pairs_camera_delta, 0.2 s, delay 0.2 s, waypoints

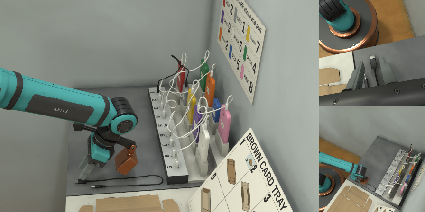R -227 194 1362, -52 74 42, -14 -56 82, 34. Base. Camera 976, 3 -83 -56

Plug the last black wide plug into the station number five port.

position x=+2 y=+13 z=+10 rotation rx=+0.0 ry=-0.3 rz=+0.4 grip=-5 | base forward=+0 left=+0 turn_left=+0.0
